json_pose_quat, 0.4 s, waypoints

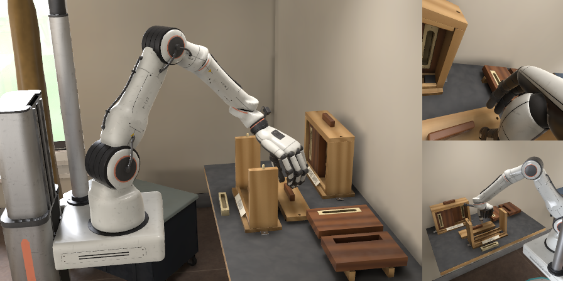R 618 254 118, 12 -1 -99, 72 -69 10, 40, tips 21 36 176, 30 97 178, 6 97 178, -18 98 172, -39 101 155. Base. Camera 199 -1357 880, 9 93 -35, 99 -11 -3
{"arm": {"position": [0.618, 0.254, 0.118], "rotation": [0.030, 0.917, 0.395, 0.053], "gripper": 0.040, "thumb": [0.021, 0.036, 0.176], "index": [0.030, 0.097, 0.178], "middle": [0.006, 0.097, 0.178], "ring": [-0.018, 0.098, 0.172], "little": [-0.039, 0.101, 0.155]}, "base": [0.000, 0.000, 0.000]}

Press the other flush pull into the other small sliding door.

{"arm": {"position": [0.484, 0.296, 0.094], "rotation": [0.011, 0.803, 0.595, 0.035]}}
